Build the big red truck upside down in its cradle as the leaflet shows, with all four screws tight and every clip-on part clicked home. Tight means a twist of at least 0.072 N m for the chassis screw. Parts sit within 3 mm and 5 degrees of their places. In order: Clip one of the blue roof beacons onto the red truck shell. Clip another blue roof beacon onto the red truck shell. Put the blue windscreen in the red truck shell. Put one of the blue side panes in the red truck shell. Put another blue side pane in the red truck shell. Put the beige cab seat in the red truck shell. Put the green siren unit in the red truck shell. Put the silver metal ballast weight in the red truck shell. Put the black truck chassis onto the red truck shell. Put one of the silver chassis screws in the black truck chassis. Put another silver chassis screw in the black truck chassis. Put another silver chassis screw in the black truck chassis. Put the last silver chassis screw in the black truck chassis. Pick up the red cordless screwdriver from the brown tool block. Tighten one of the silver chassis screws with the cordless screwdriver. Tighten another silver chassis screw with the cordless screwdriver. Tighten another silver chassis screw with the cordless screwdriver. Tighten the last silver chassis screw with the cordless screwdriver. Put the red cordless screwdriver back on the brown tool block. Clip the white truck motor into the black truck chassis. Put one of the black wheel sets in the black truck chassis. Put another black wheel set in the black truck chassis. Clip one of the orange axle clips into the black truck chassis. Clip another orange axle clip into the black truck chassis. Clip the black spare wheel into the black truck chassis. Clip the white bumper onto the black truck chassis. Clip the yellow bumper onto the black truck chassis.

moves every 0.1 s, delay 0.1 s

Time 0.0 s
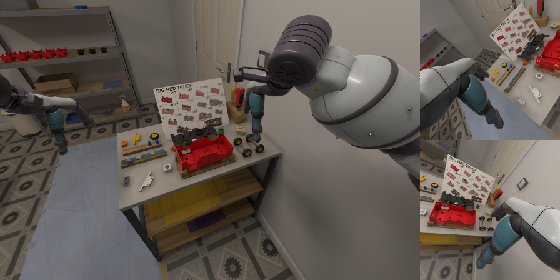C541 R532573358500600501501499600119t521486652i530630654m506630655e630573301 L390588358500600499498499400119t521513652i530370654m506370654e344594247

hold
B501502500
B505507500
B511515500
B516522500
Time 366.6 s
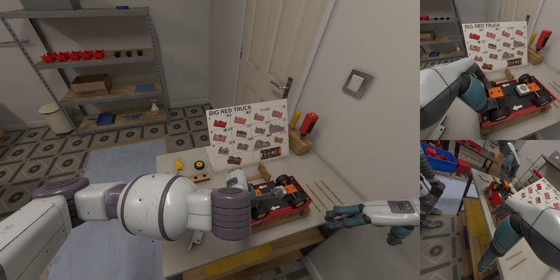C541 R614635301500600500406500535119t518481650i531640650m506644653e671544195 L534628327549586513527500404015t522467653i523418654m509445582e403605308

L499504500501500498500
L498507500501500496500
L498508499500499496500t501495499i501504499
L499506500t501496500
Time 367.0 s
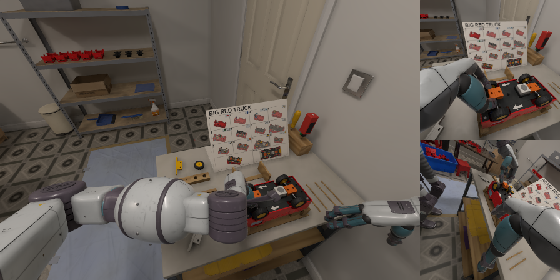C541 R614634301500600500406500535119t518481650i531640650m506644653e671544195 L534630327552584514527499404015t522467653i523418654m509445582e401607305

L500506500
L500505500m500500501
L500503500
hold
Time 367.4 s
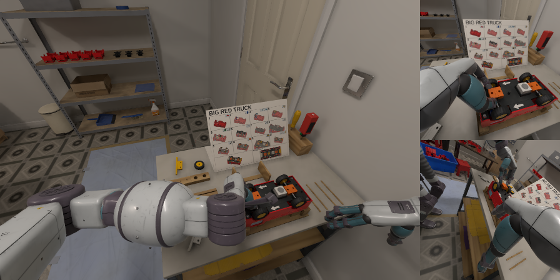C541 R614635301500600500406500535119t518481650i531640650m506644653e671544195 L534632327552584514527499404015t522467653i523418654m509445583e400608304

hold
hold
L500502500
L500503500
L500504500
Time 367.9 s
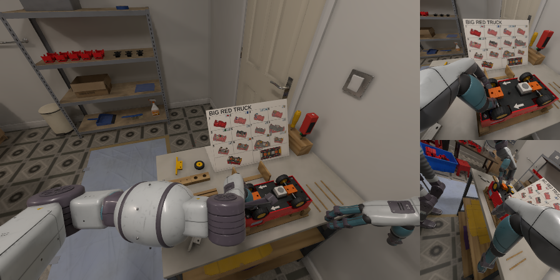C541 R614635301500600500406500535119t518481650i531640650m506644653e671544195 L534633327552584514527499404015t522467653i523418654m509445583e400608304

L500504500
L500505500
L500504500
L500500500t501494499m500500499
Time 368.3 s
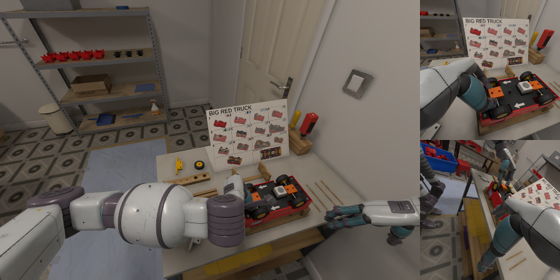C541 R614634301500600500406500535119t518481650i531640650m506644653e671544195 L534634327553584514527499404015t523467653i524418654m509445583e400609303

hold
hold
Lt500495499m500500499
hold
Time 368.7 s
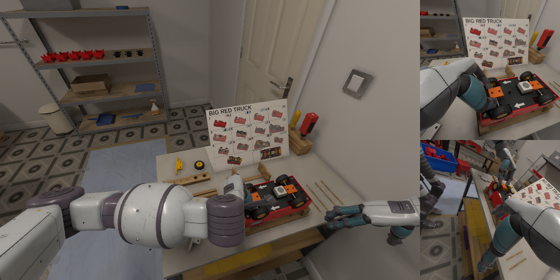C541 R614634301500600500406500535119t518481650i531640650m506643653e671544195 L534634327552584514527499404015t522467653i523418654m509445582e400609303

hold
L500501500t501496499i500504500
L500503500m500500501
L500504500
L500505500t500494499i500505499m499500500
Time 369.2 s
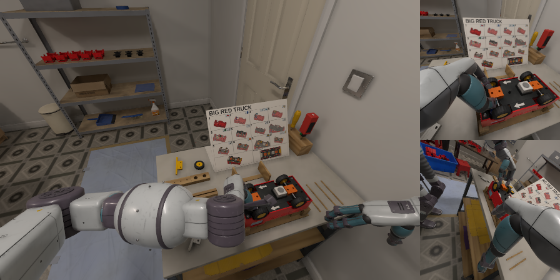C541 R614634301500600500406500535119t518481650i531640650m506644653e671544195 L534634327552584514527499404015t523467653i523419655m509445582e400609303

Lt500492498i500506498m500500498
Lt500491498i500507498
L501505500t500490498m500499498
Lt500490498i501509498
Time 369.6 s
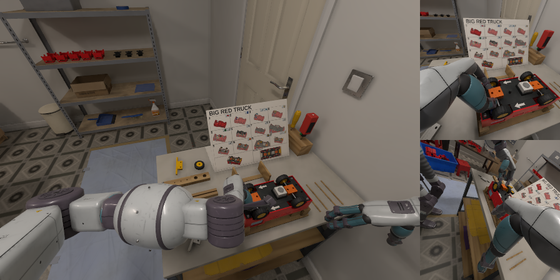C541 R614635301500600500406500535119t518481650i531640650m506644653e671544195 L534634327553584514527499404014t523467653i523419654m509445580e400609303

Lm500499499
Lm500500499
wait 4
L501504500
L501503500
L501502499
L500501500
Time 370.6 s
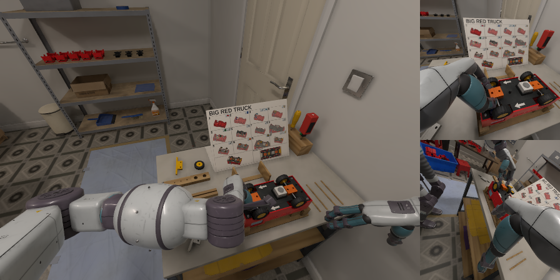C541 R614634301500600500406500535119t518481650i531640650m506644653e671544195 L534634327552584514528499404014t522466653i523419654m509444579e400609303

L500501502
L501501501
L502500500
hold
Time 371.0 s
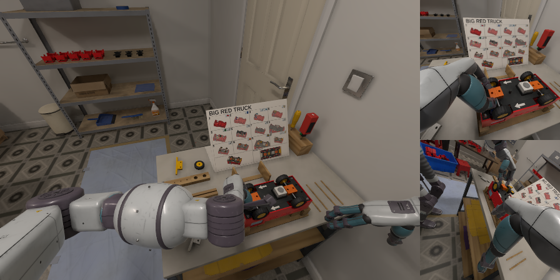C541 R614634301500600500406500535119t518481650i531640650m506644653e671544195 L534634327552584514528499404014t522467653i523419654m509444579e400609303

L501502501t501491498i501507498
L500503501t501492499i501506499
Lt501491498i501507498
Lt500490498i501508498
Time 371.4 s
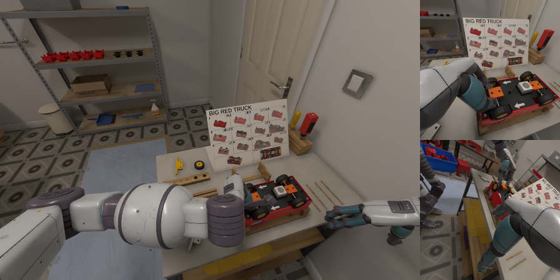C541 R614634301500600500406500535119t518481650i531640650m506643653e671544195 L534634327553584514527499404014t522467653i523419654m509444579e400609303

L501502501i501509498
L501501500
L501502499
L500501499t501490498
L500500498
L500500499
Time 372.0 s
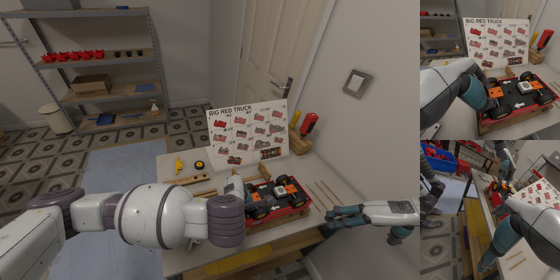C541 R614634301500600500406500535119t518481650i531640650m506644653e671544195 L534634327552584514527499404014t522466653i523419654m509444579e400610303

L499499499t501494499i501507499
L498500500t501497499i501504499m500500501
L498501500m500500502
L499503500m500501503
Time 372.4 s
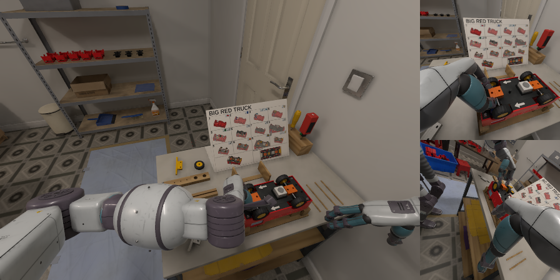C541 R614634301500600500406500535119t518481650i531640650m506644653e671544195 L533634327552584514527499404015t522467653i523418655m509444579e399610302

L500503500i500504499
L500504500
L500505500t500494499i500505499
Lt500493499m500500499
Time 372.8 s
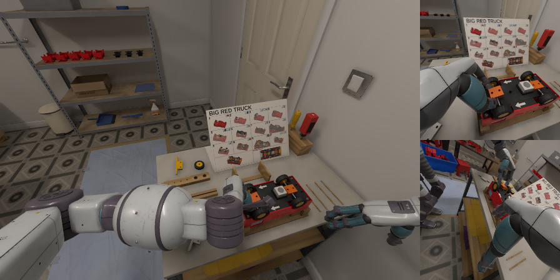C541 R614634301500600500406500535119t518481650i531640650m506644653e671544195 L533634327552584514527499404015t523467653i523419654m509445582e399610302

Lt499492499i501507499m500499498
L501504501499501500500t498492498i501508498
L500504501497501500500t498491498i501510498m500499498
L500505501496501500500t498490498
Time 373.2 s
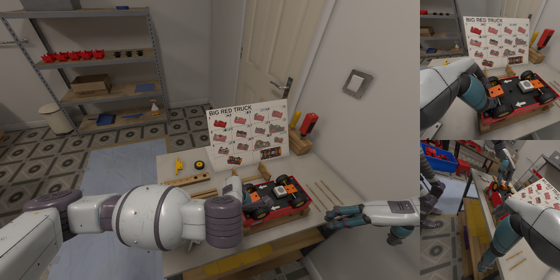C541 R614634301500600500406500535119t518481650i531640650m506643653e671544195 L533635327553584512526497404014t524466653i523418655m509444580e398610301

L500504501495501499500t499492498i501509498
L500505500495501500500t499491498
L501506500i501510498
L501507500498500501500
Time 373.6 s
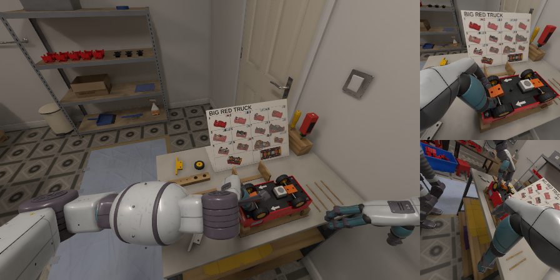C541 R614634301500600500406500535119t518481650i531640650m506644653e671544195 L533635327554584507525491404014t523466653i523418655m509444579e397609301

L501508500
L500508499499499501500
hold
L501509499
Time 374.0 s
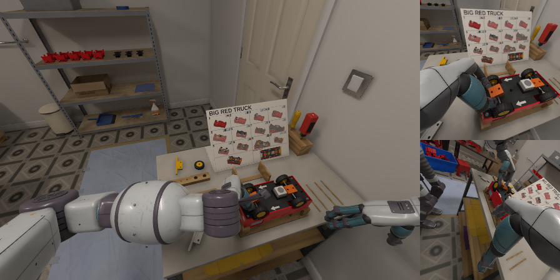C541 R614635301500600500406500535119t518481650i531640650m506643653e671544195 L533636327554584507526491404014t523466653i523419655m509444579e398610301

L501509499499499501500
hold
L500500501500500500500
hold
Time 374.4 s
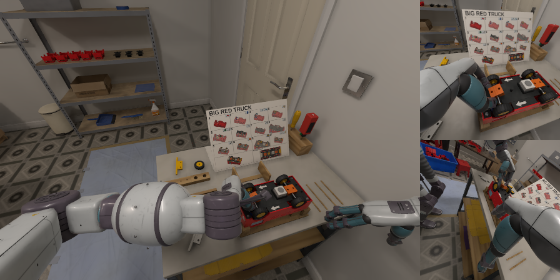C541 R614635301500600500406500535119t518481650i531640650m506644653e671544195 L533636327554584508527492404014t523466653i523419655m509444579e398610301

hold
L500502500
hold
Lt500491498
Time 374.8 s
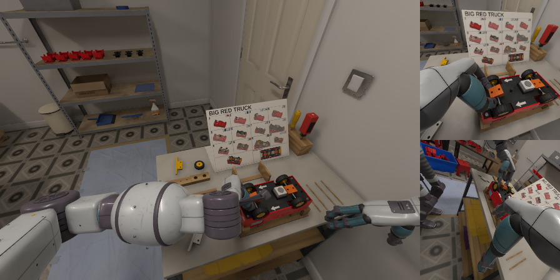C541 R614634301500600500406500535119t518481650i531640650m506644653e671544195 L533635327554584508527492404014t522466653i523419655m509444579e398610301

Lt500496499i500504499
Lt500501500i500499500
hold
Li500499500
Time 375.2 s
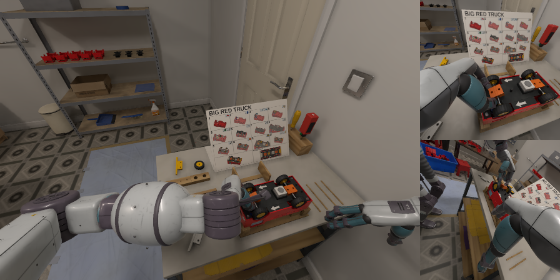C541 R614634301500600500406500535119t518481650i531640650m506644653e671544195 L533635327554584508527492404016t522468653i523418655m509444579e398610301

Lt500501500i500499500
Li500498500
Lt500502500i500497500
Lt499503500i499497500
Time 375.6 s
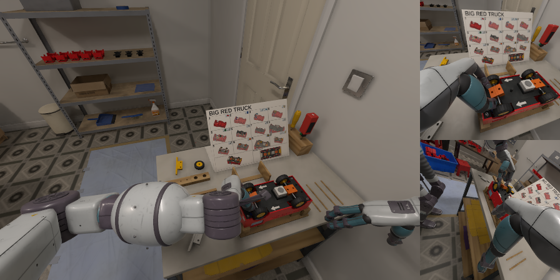C541 R614634301500600500406500535119t518481650i531640650m506644653e671544195 L533635327554584508527492404017t523468653i523418655m509444579e398610301

Li499496500
Lt499503500
Lt499503500i499496500
Lt499504500
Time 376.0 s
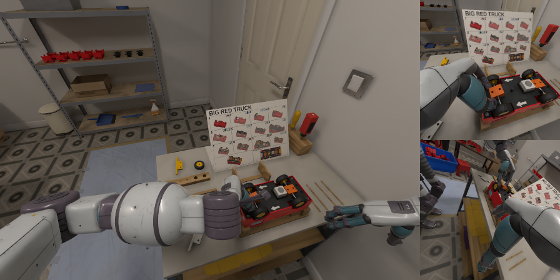C541 R614634301500600500406500535119t518481650i531640650m506644653e671544195 L533635327554584508527492404018t522469653i523416654m509444579e398610301

L501498500
L501493500t500504501i499496501
L501490500m500502514
L501489500t500497500i500502500m500502513
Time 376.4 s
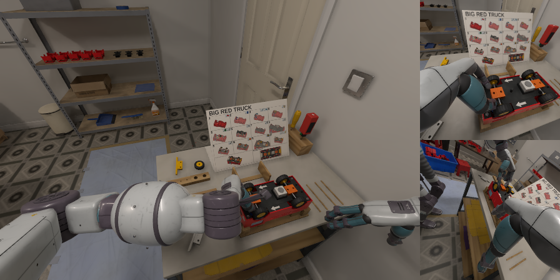C541 R614634301500600500406500535119t518481650i531640650m506644653e671544195 L533634327554584508527492404021t522471653i522414655m509444579e398610301

L503491500t500491499i501508499m500501507e505495506
L507495500t500499500i500501500m500500503e509497507
L511499500m500499502e512501506
L512501499m500500503e513503504
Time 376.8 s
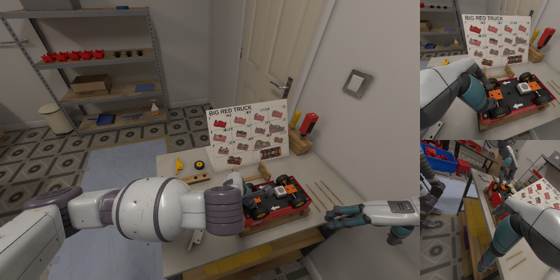C541 R614634301500600500406500535119t518481650i531640650m506644653e671544195 L535631327554584508527492404014t522467653i523417655m509446590e402609304

L509500499
Lm500500501
hold
hold
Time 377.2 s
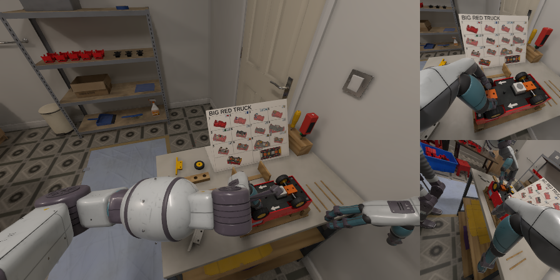C541 R614635301500600500406500535119t518481650i531640650m506644653e671544195 L538631327554584508527492404018t522468653i522414655m509446593e404610304

L500500500
Lt499502501i500501500
Lt499498500i500505500
Lt500496500i501506500
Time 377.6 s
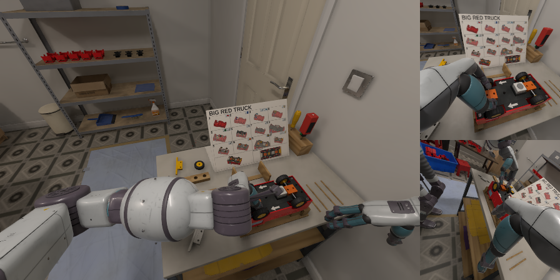C541 R614635301500600500406500535119t518481650i531640650m506644653e671544195 L538631327554584508527492404018t522469653i522415655m509446593e404610304

Lt500495500i501506500
Lt500496500i501506500
Lt500496500i501506500
Lt500496500i501506500
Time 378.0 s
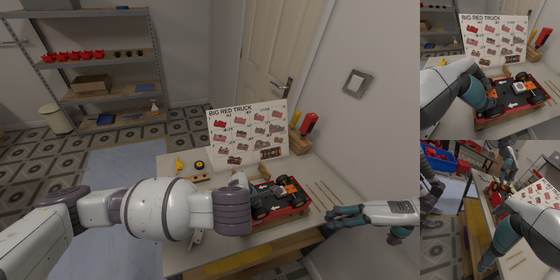C541 R614635301500600500406500535119t518481650i531640650m506644653e671544195 L538631327554584508527492404009t522464653i524422655m509446593e404610304

Lt500496500i501506500
Lt499496500i500506500
Lt499496500i500506500
Lt500496500i501506500
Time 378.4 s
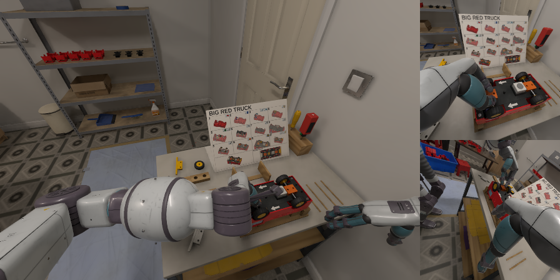C541 R614635301500600500406500535119t518481650i531640650m506644653e671544195 L538631327554584508527492404001t521459653i524429655m509446593e404610304

Lt500495500i501505500
L500502500t500495500
L500504500t500495500
L500506500t500495500
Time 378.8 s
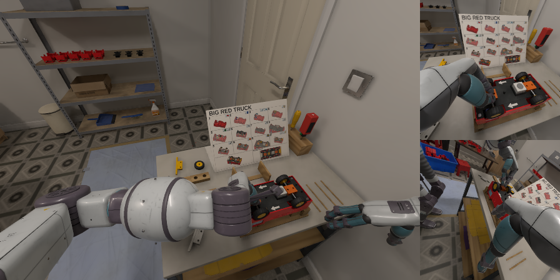C541 R614635301500600500406500535119t518481650i531640650m506644653e671544195 L538631327554584508527492404000t521454653i525435655m509446593e404610304

L500507500t500498500i500501500
L500508500t500497499i500503499m500500498
Lm500500497
L501508499t500495498i500503499m500500496
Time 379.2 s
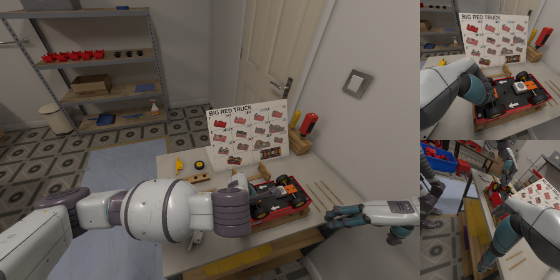C541 R614635302500600500406500535119t518481650i531640650m506644653e671544196 L538632327554584509527492404000t521453654i526437655m509446592e403611304

Lm500500496
Lm500500497
Lm500500497
Lt500496499i500502500
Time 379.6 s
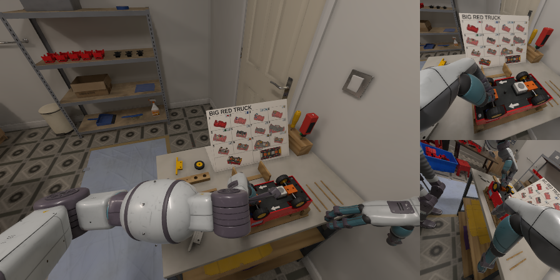C541 R614635301500600500406500535119t518481650i531640650m506644653e671544195 L538632327554584509527493404000t521453653i526437655m509446587e403611303

L500500501500500500500
L501491500499500501500m500500499
L501477500t500498499i500500499m499500500e507491510
R500500500 L501476499m500500501e506489511
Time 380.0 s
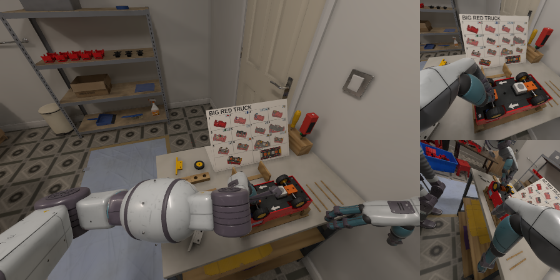C541 R614634301500600500406500535119t518481650i531640650m506643653e671544195 L538628327554584508527492404000t521453653i525437655m509446586e405610305

L501487499i500499500m500500502
Li500499500m500500503
Lm500500502
hold
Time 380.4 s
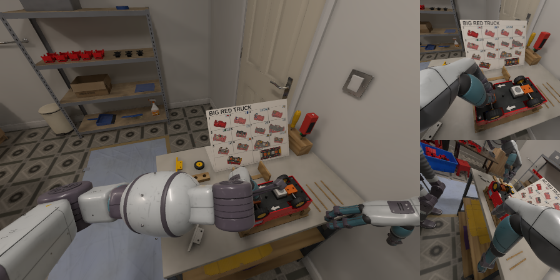C541 R614635301500600500406500535119t518481650i531640650m506644653e671544195 L538625327553584508527492404000t521455653i526439654m509446588e406608307

Lm500500499
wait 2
Li500495501
Lt500503501i500489503m500500505
Lt499523503i499472505m499498525
Lt499535503i504445502m498475554
Lt501548499i507446498m500438559
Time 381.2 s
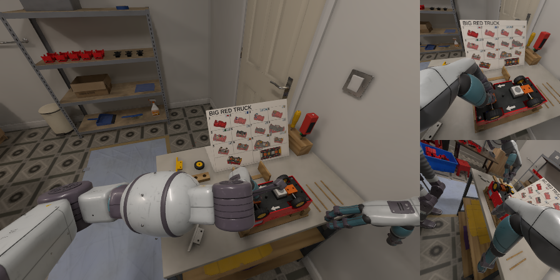C541 R614635301500600500406500535119t518481650i531640650m506644653e671544195 L538625327553584508527492404011t520466656i525422658m508447603e406608307

Lt501541495m502427539
Lm502447513
Lt501513497i503487496m501477501
Li502488497m500493500
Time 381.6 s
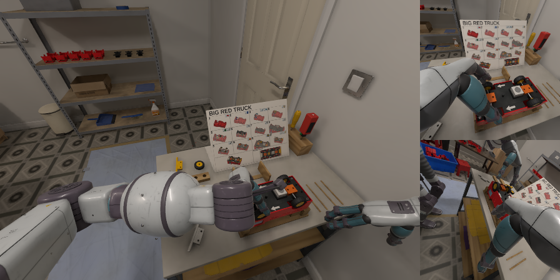C541 R614635301500600500406500535119t518481650i531640650m506644653e671544195 L538625327553584508527492404114t521512652i532381657m509374654e406608307

hold
Lt500499500i500494498
L500499500t500498501i500502501m500501500
L500491500t500495502i500507501m500505500
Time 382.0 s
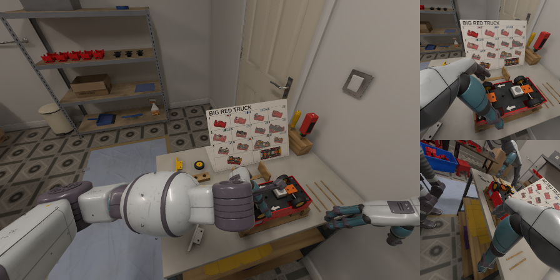C541 R614635301500600500406500535119t518481650i531640650m506644653e671544195 L538625327553584508527492404119t522514652i534370653m509370655e406608307

L498483502500501500500t500492501i500511501m500509500
L491477511499503503500t500489501i500510500m500511500
L482477523499506506500t500488501m500511500e482470512
L473481536500510509500i500505499m500511500e470461510
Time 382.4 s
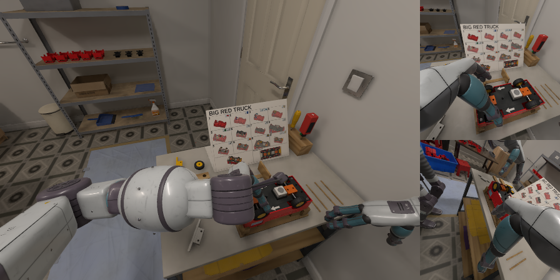C541 R614635301500600500406500535119t518481650i531640650m506644653e671544195 L535618330551586506525492403103t522505653i534383655m509380655e403601310

L466488545500513512500i500507500m500511500e463459505
L462493550501514513500t500498498i500510500m500511500e462460501
L461497552501514513500t500495499i500511500m500505500e465463498
L461502551502514513500t500492500i500503500m500505500e469469496
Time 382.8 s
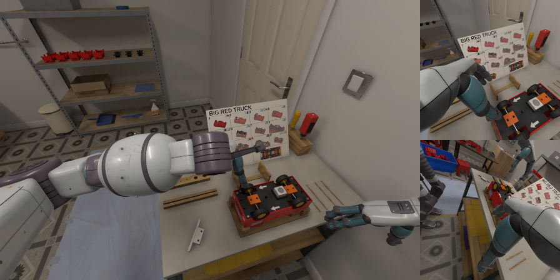C541 R614635301500600500406500535119t518481650i531640650m506644653e671544195 L521614348536593499507496400083t522497654i534392655m509394655e388585311

L461504551503514513500t499490500i500503500m500503500e474473495
L461508550504514513500t500499500m500502500e478478494
L461510550505514512500t500498500i500504500m500504500e482481494
L462516548505513512500t500501500i500501500m500501500e485486494
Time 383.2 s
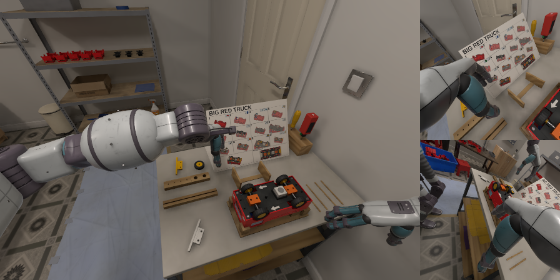C541 R614635301500600500406500535119t518481650i531640650m506644653e671544195 L504616369518598497487499401072t521490654i534397655m509397655e379575309

L463521546505513511500t500497500i500501500e488491495
L469527539505511509500t500501500e492498495
L475533530505508507500t500497500i500502500m500502500e495505495
L486535518504505504500t500500499i500500499m501500500e498510495
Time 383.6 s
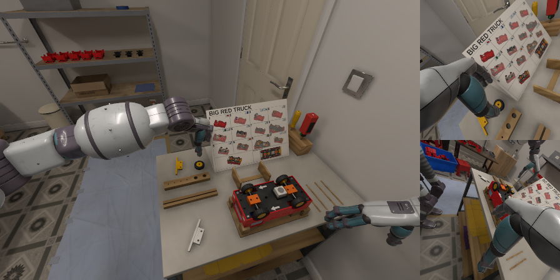C541 R614635301500600500406500535119t518481650i531640650m506643653e671544195 L489626386503600501470502405070t521489654i534398655m509398655e376573307

L495537507e501515495
L500538500t500498500i500499500m500499500e503517495
L500535500t500498500
L500530500
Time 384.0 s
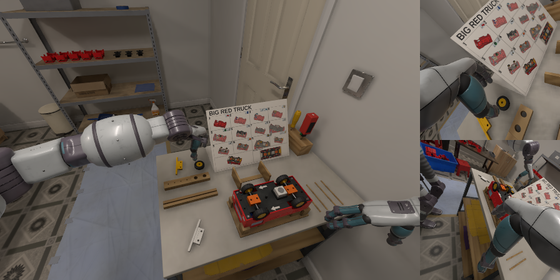C541 R614635301500600500406500535119t518481650i531640650m506644653e671544195 L487641390500600503467503406069t522487653i534398654m509398655e377579306

L500525500
L500519499
L500514499
L500510499
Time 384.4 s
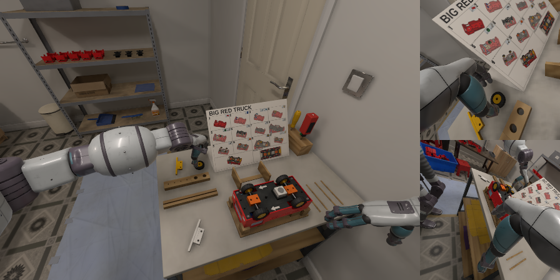C541 R614635301500600500406500535119t518481650i531640650m506644653e671544195 L487650390501600503467503406067t522486653i534398655m509398655e378584304

L500507500
hold
hold
hold
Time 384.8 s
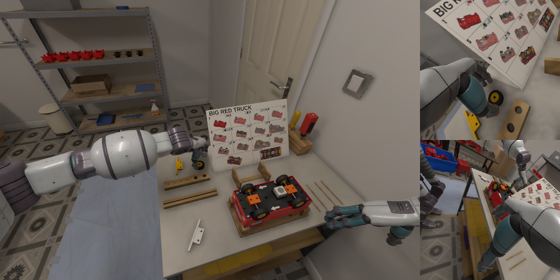C541 R614635301500600500406500535119t518481650i531640650m506644653e671544195 L487652390501600504467504406067t522486653i534398655m509398655e378585304

L500501500
L499504500
L499506499
L499506499499500499500
L500505499
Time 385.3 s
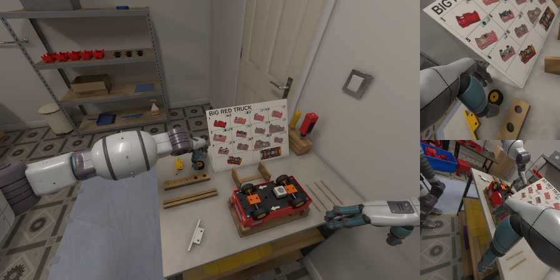C541 R614635301500600500406500535119t518481650i531640650m506643653e671544195 L487654389501600503467503406067t522486653i534398655m509398655e378586304

L499505499
L500506499500501499500e499499500
L500506500
L500505500
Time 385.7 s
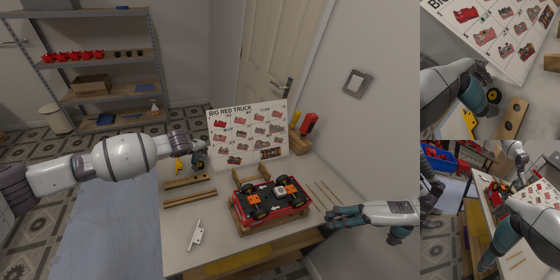C541 R614635301500600500406500535119t518481650i531640650m506644653e671544195 L486656389502600503466503406067t522486653i534398655m509398655e378586303

L500505499
L500505500
L500506500
L500505500
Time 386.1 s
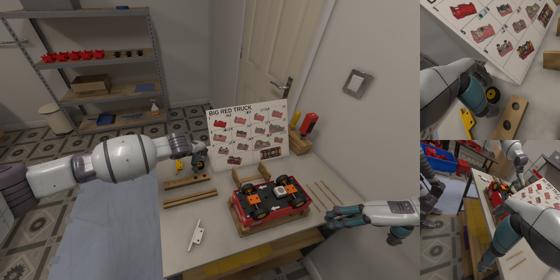C541 R614635301500600500406500535119t518481650i531640650m506644653e671544195 L486659389502600503466503406067t522486653i534398655m509398655e378587303

L500505500
L500504501
L500504500
L500500500
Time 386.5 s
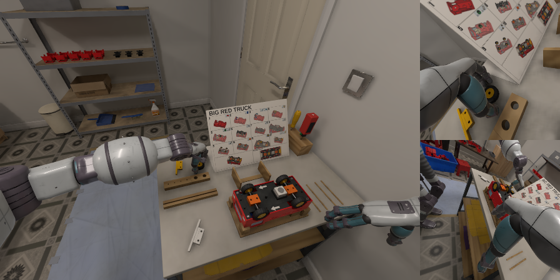C541 R614635301500600500406500535119t518481650i531640650m506644653e671544195 L486660389502600503466503406068t522486653i534398655m509398655e378588303

hold
hold
hold
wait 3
L500499500
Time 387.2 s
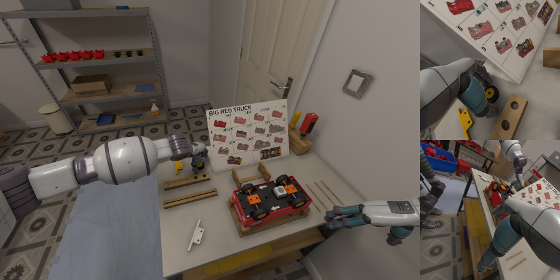C541 R614635301500600500406500535119t518481650i531640650m506644653e671544195 L486660389502600503466503406067t522486653i534398655m509398655e378588303

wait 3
Lt500498500i500501500m500502500
Lt500495500i500505500m500505500
Lm500505500
Lt500495500i500505500m500505500
